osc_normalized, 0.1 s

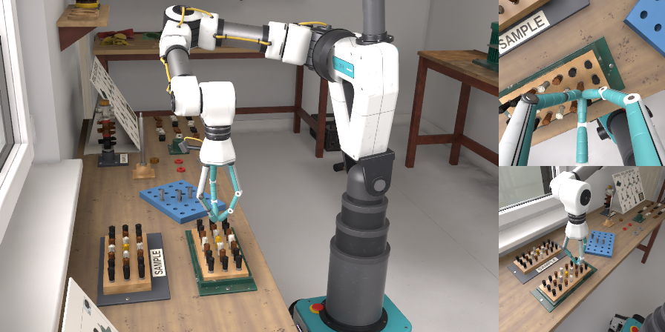R 414 35 81, 0 0 -100, -87 -49 0, 1, tips 0 -7 200, 6 4 198, -6 4 198. Base. Camera 690 1234 700, -26 -89 -37, -96 27 2

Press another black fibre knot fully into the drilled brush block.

[-0.017, 0.003, -0.015, 0.000, 0.000, 0.000, 1.00, 0.000, 0.000, 0.000, 0.000, 0.000, 0.000, 0.000, 0.000, 0.000, 0.000, 0.000, 0.000]
